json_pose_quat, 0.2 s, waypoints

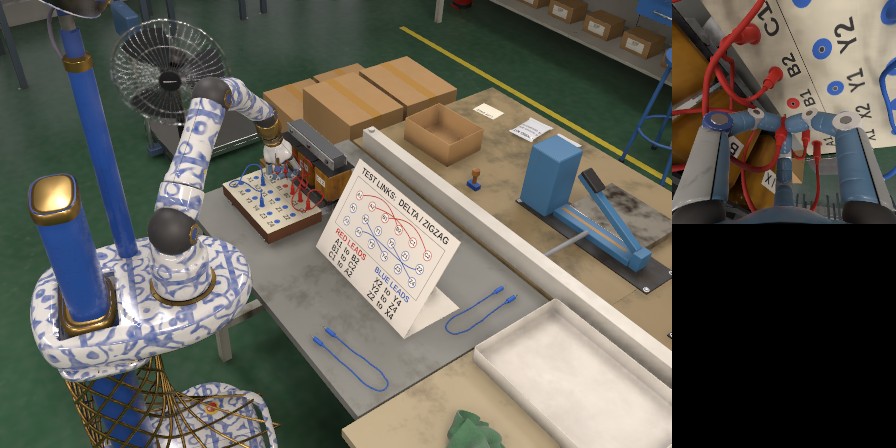R 435 456 92, 24 7 -97, -72 69 -12, 8, tips 0 -13 132, 9 5 131, -11 7 132. Base. Camera 55 -1206 1359, 24 72 -65, 95 -30 1
{"arm": {"position": [0.435, 0.456, 0.092], "rotation": [0.123, -0.396, 0.910, -0.015], "gripper": 0.008, "thumb": [0.000, -0.013, 0.132], "index": [0.009, 0.005, 0.131], "middle": [-0.011, 0.007, 0.132]}, "base": [0.000, 0.000, 0.000]}

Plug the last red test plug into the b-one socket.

{"arm": {"position": [0.432, 0.455, 0.085], "rotation": [0.089, -0.398, 0.913, -0.014], "gripper": 0.000, "thumb": [0.000, -0.010, 0.130], "index": [0.007, 0.004, 0.130], "middle": [-0.007, 0.004, 0.129]}}
